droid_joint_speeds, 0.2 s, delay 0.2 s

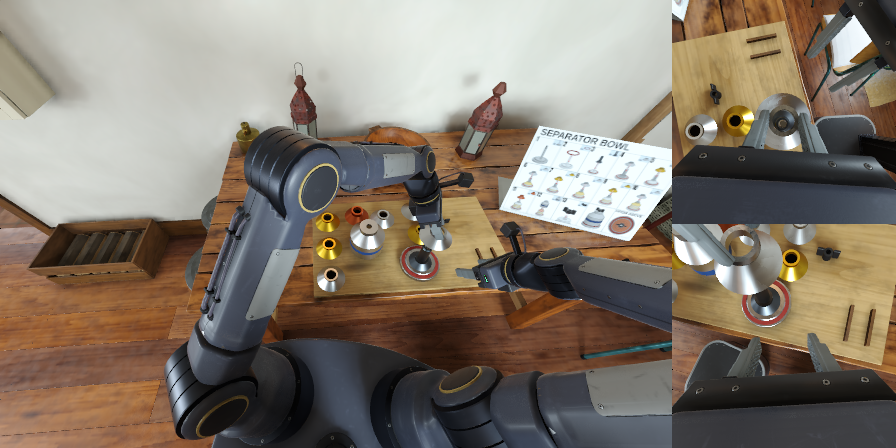R joints 53 8 25 130 19 17 101, 383 -300 162, 45 25 -86, 48 -88 0, 60. L joints -42 56 -9 73 23 50 106, 463 -212 210, -7 -50 -86, -99 13 0, 38. Torso joints 515. Base. Camera 45 7 755, 59 7 -81, 12 -99 0

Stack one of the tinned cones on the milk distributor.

[0.00, 0.00, 0.00, 0.00, 0.00, 0.00, 0.00, 0.45, 0.13, 0.19, 0.08, 0.15, 0.06, -0.32, -0.21, 0.76, 0.000, 0.000, 0.000, 0.00]
